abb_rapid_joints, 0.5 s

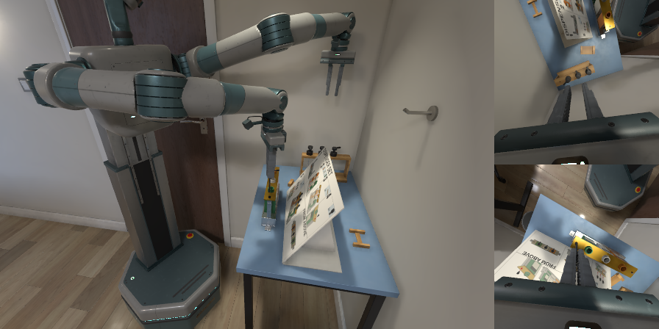R joints 92 -7 -102 78 -86 79 -144, 560 174 1006, 0 0 -100, -75 66 0, 4. L joints 107 2 89 76 -106 -95 29, 579 611 1218, 0 0 -100, -95 -30 0, 26. Torso joints 806. Base. Camera 944 -422 1431, -56 68 -48, 78 63 -1
T_ROB_R: MoveAbsJ [92.1,-7.0,-101.6,78.3,-85.5,78.7,-144.0], vmax, fine, tool0;
T_ROB_R: g_MoveTo 4.5;
T_ROB_L: MoveAbsJ [106.8,1.9,88.8,76.4,-106.1,-94.5,28.5], vmax, fine, tool0;
T_ROB_L: g_MoveTo 25.6;
Set_torso [805.7];
Set_base [0.0,0.0,0.0];

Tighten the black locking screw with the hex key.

T_ROB_R: MoveAbsJ [91.2,-7.4,-102.1,77.4,-86.1,78.2,-144.4], vmax, fine, tool0;
T_ROB_R: g_MoveTo 0.0;
Set_base [-0.1,0.0,0.0];
